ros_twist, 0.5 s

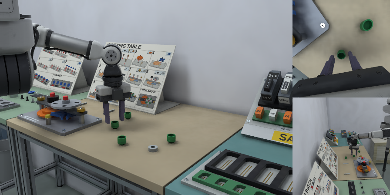R 642 98 38, 0 0 -100, 93 -37 0, 43. Base. Camera -25 -594 368, 75 61 -26, 63 -78 -2

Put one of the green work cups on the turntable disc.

twist: {linear: {x: 0.000, y: 0.000, z: -0.026}, angular: {x: 0.00, y: 0.00, z: 0.00}}
gripper: {position: 0.043}
cmd_vel: {linear: {x: 0.000, y: 0.000}, angular: {z: 0.000}}
